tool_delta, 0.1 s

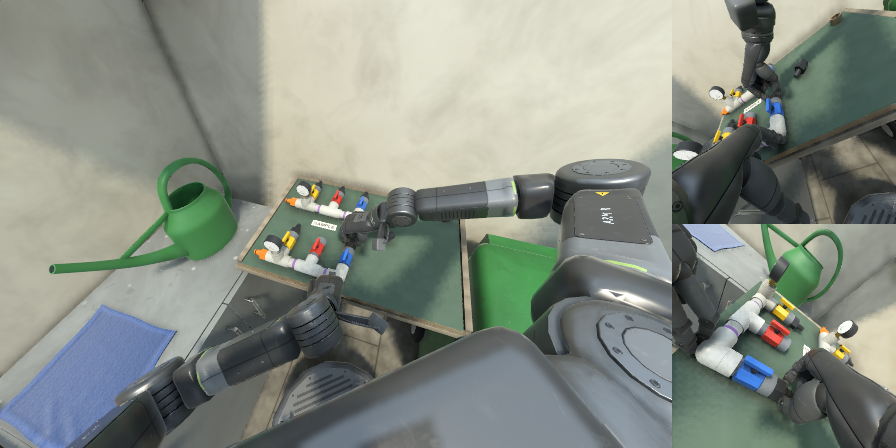R 51 560 394, 1 100 3, -91 0 42, 0, tips 9 40 123, 15 63 126, 6 45 62, -10 43 56, -22 41 51. L -6 559 210, 0 100 0, -10 0 -99, 96, tips 15 12 123, 24 -102 126, 6 -102 126, -10 -40 66, -21 -39 60. Base. Head -20 49. Camera 599, 0 76 65, 100 0 0

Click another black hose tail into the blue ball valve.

R515500501501503497500t509521491i505474490m500499501r500500500l501499501 L500491501499500502500t500500500i504474487m508471489r500500500l500500500
